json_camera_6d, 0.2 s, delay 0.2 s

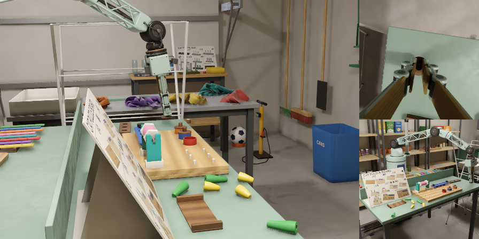R -56 -41 1842, 17 96 23, 19 20 -96, 13. Base. Camera 396, -2 -98 -20
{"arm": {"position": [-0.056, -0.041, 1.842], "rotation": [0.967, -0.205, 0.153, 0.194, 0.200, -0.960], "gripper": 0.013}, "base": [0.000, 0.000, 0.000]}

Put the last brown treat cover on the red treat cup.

{"arm": {"position": [-0.093, -0.043, 1.760], "rotation": [0.977, -0.187, 0.105, 0.142, 0.198, -0.970], "gripper": 0.000}, "base": [0.000, 0.000, 0.000]}
